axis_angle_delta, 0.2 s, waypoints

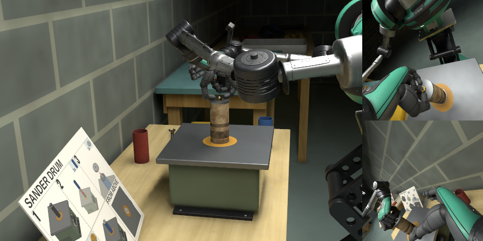R 522 -227 337, -26 95 -18, 96 27 -1, 96, tips 15 -12 123, 21 106 124, 4 106 125, -13 107 122, -28 104 102. L 455 3 287, 0 0 -100, 87 49 0, 12, tips 18 -28 106, 18 -66 107, 6 -43 75, -10 -40 66, -21 -39 60. Base. Camera 237 1272 633, 24 -92 -30, -97 -24 -4

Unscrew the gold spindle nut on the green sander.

right position: 0.0 0.0 0.0; thumb: 0.0 0.0 0.0; index: 0.0 0.0 0.0; middle: 0.0 0.0 0.0; ring: 0.0 0.0 0.0; little: 0.0 0.0 0.0
left position: 0.0 0.0 -0.1; rotation: -0.30 -0.22 0.93 0.1; gripper: 1.2; thumb: 0.0 0.0 0.0; index: -0.1 -0.1 0.0; middle: 0.0 0.0 0.0; ring: 0.0 -0.1 0.0; little: 0.0 0.0 0.0
base: 0.0 0.0 0.0
